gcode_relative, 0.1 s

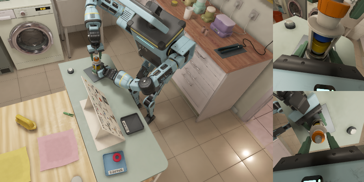R 423 -241 161, 0 0 -100, 94 -33 0, 52. L 423 -237 51, -1 -92 -40, -100 1 -1, 68. Base. Camera 1105 722 1241, -50 -38 -78, -71 70 11

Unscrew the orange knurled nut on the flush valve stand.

T1 G91 G1 X0.6 Y0.2 Z0.2 A-0.3 B0.1 C0.0 S34.6
T2 G91 G1 X0.0 Y0.0 Z0.0 A0.0 B0.0 C0.0 S58.2
